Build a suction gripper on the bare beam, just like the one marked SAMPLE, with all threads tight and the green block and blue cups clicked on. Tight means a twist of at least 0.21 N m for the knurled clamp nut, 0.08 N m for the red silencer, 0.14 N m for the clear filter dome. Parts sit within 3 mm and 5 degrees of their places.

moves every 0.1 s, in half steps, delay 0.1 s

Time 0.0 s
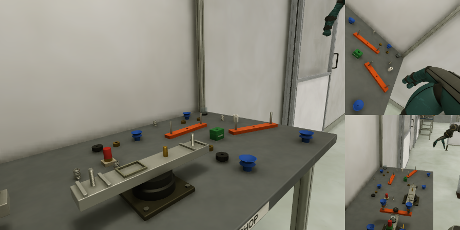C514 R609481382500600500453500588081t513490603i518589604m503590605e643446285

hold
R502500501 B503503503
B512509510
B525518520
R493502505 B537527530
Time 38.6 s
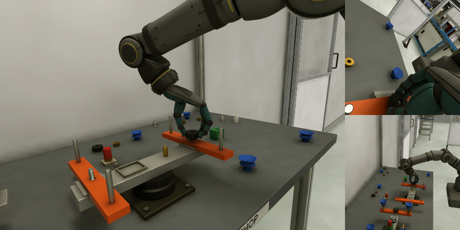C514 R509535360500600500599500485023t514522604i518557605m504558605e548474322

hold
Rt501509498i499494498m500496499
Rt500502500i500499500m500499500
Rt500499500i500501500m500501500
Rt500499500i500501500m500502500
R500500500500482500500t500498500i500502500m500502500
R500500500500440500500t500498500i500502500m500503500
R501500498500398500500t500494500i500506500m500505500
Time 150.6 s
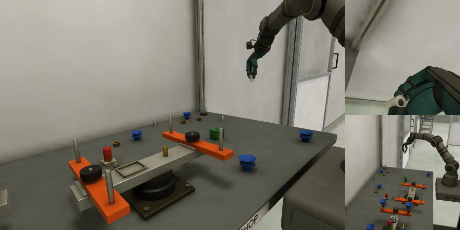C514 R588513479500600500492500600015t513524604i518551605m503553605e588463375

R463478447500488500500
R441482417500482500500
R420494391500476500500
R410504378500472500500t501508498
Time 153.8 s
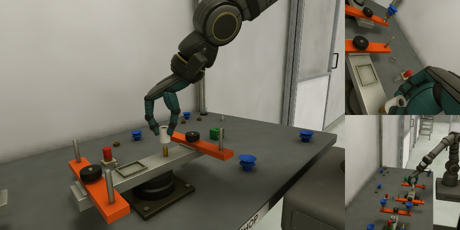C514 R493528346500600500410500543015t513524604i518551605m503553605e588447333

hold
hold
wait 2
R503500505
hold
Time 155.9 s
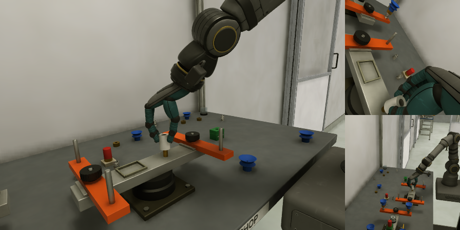C514 R493533347500600500410500543015t513525604i518551606m503553606e586447334

hold
hold
R502508501
R502516501
R502520501
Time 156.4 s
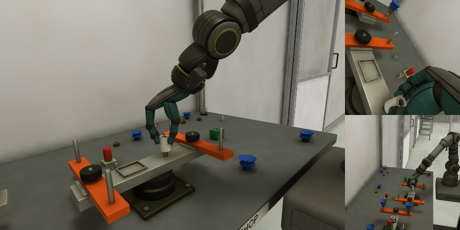C514 R493534347500600500410500543015t513525604i518551606m503553606e586447335

R499518502m501497498
R499512502
hold
hold
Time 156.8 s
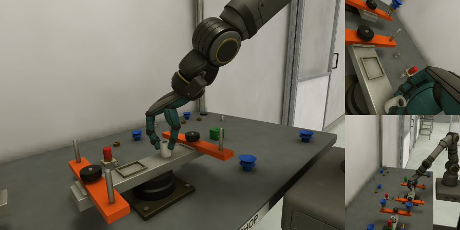C514 R493536347500600500410500543015t513524604i518551606m504553605e584448336

hold
Rt500505499i500497499m500498500
Rt500502500i500499500m500499500
Rt500499500i500501500m500501500
R500498503t500499500i500502500
R502484501t500498500i500502500m500502500
R502464504500498500500t500498500i500503500m500503500
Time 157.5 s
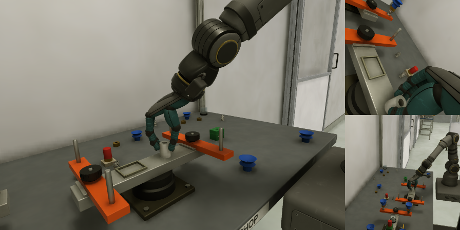C514 R493536347500600500410500543019t512522605i518553606m504554605e584448336

R505432517502494501500t500494500i500507500m500506500
R511410534502486501500t500490500i500512500m500511500
R520412565502474501500t500485500i500516500m500515500
R526428592503462502500t500483500i500518500m500517500
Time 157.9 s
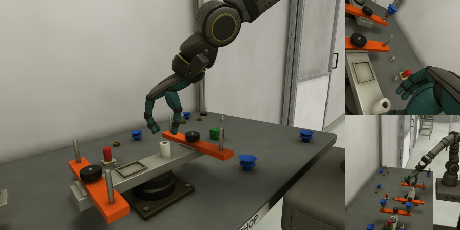C514 R495524351500600501407500537039t512513605i518565606m504565605e591446332

R532460614505454504500t500481500i500518500m500518500
R535484627508452506500t500482499i500517499m500518500
R538504632508452506500
R540514636507454508500
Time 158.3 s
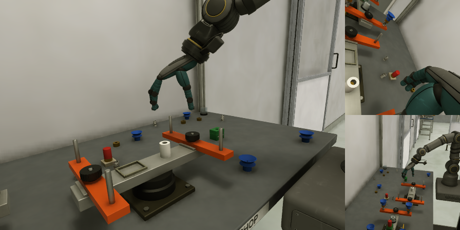C514 R500520370497600503401497513081t512493604i518586605m504586606e592446334

R541518642507456508500t500498500
R541520645507460508500
R543522649507466508500
R544522650507472508500
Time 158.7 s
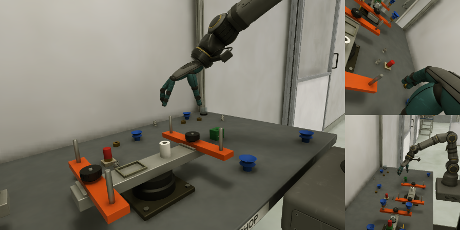C514 R506523393492600505401493490081t512490603i518587605m504588605e586448344

R546524651505482509500
R546522654505490509500
R546524654505500509500
R546524654507508508500
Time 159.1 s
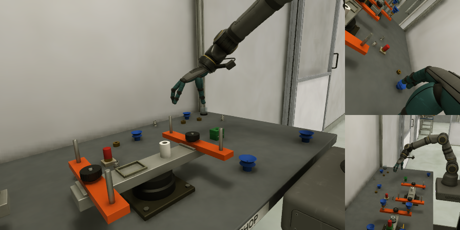C514 R513526418487599507402489482081t512491604i518587605m504588605e580454359

R546524651507516508500
R546522648507524508500
R542522643507534508500
R540520639507540508500
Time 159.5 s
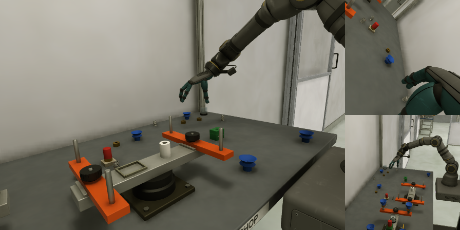C514 R520530442484598512401485492081t512491604i518587605m504588605e579463372

R538520635507546508500
R538520632506550505500
R535518627506554505500
R534518624506556505500
